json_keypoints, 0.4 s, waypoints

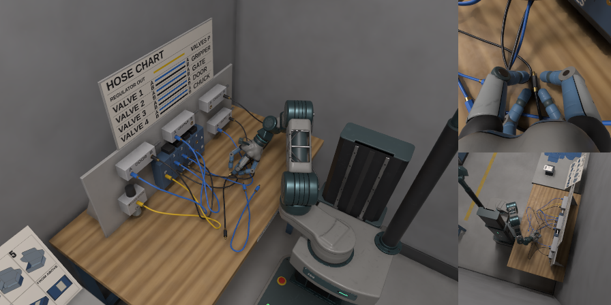R -143 -503 25, 56 -34 -76, -83 -32 -46, 32, tips 0 -28 158, 28 0 158, 0 23 156, -23 0 156. Base. Camera 788 41 1146, -62 -39 -69, -54 84 1
{"arm": {"points": [-209.5, -462.0, 116.5, -121.4, -494.4, 37.4, -164.2, -511.3, 13.5], "thumb": [0.0, -27.5, 157.7], "index": [27.5, 0.0, 157.6], "middle": [0.0, 23.4, 155.6], "ring": [-23.0, 0.0, 155.8]}, "base": [0.0, 0.0, 0.000]}

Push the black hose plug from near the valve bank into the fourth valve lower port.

{"arm": {"points": [-208.8, -462.3, 109.0, -133.7, -499.7, 22.7, -150.2, -506.1, 13.4], "thumb": [0.0, -6.2, 148.2], "index": [-2.3, 0.0, 143.1], "middle": [0.0, -2.4, 143.3], "ring": [1.5, 0.0, 143.4]}}
